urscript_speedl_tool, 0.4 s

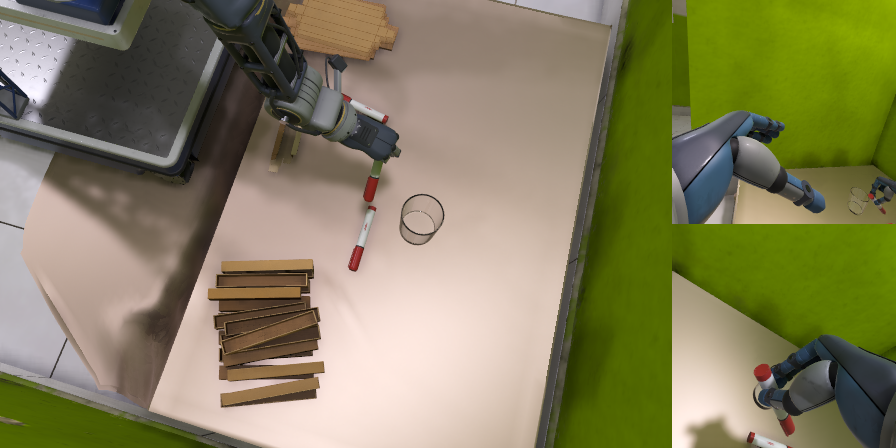R 73 896 417, 27 95 16, 86 -16 -49, 10, tips 13 18 105, 19 41 105, 5 41 105, -9 35 47. L 45 606 873, 4 43 -90, -96 26 8, 81, tips 13 10 103, 18 -89 104, 3 -89 105, -11 -90 102. Camera 1091, -1 95 30, 100 2 0

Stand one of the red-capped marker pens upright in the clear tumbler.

speedl(in_tool([-0.004, 0.088, -0.066, -0.02, 0.66, 0.29]), a=5) # right
rq_move(255) # right
set_thumb([0.000, 0.000, 0.000]) # right
set_index([0.000, 0.000, 0.000]) # right
set_middle([0.000, 0.000, 0.000]) # right
set_ring([0.000, 0.000, 0.000]) # right
speedl(in_tool([0.000, 0.000, 0.000, 0.00, 0.00, 0.00]), a=5) # left
rq_move(0) # left
set_thumb([0.000, 0.000, 0.000]) # left
set_index([0.000, 0.000, 0.000]) # left
set_middle([0.000, 0.000, 0.000]) # left
set_ring([0.000, 0.000, 0.000]) # left
